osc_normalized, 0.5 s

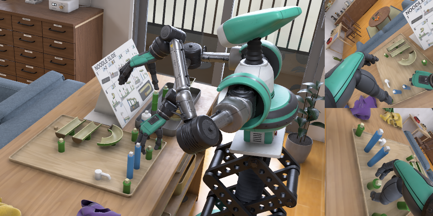R 367 216 51, 0 0 -100, 65 76 0, 42, tips 15 18 124, 24 75 126, 6 74 126, -10 40 66, -21 39 60. L 397 289 355, 0 0 -100, -100 0 0, 96, tips 15 12 123, 21 -106 124, 4 -106 125, -13 -107 122, -28 -104 102. Base. Camera -63 1532 975, 25 -84 -47, -94 -33 9

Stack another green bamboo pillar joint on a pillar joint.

[0.001, 0.000, -0.070, -0.001, 0.000, 0.006, 0.50, 0.001, 0.038, 0.000, 0.000, -0.059, 0.000, 0.000, -0.058, 0.000, 0.000, 0.000, 0.000, 0.000, 0.000, 0.000, 0.000, 0.000, 0.000, 0.000, 0.000, 0.000, -1.00, 0.000, 0.000, 0.000, 0.000, 0.000, 0.000, 0.000, 0.000, 0.000, 0.000, 0.000, 0.000, 0.000, 0.000, 0.000, 0.000, 0.000, 0.000]
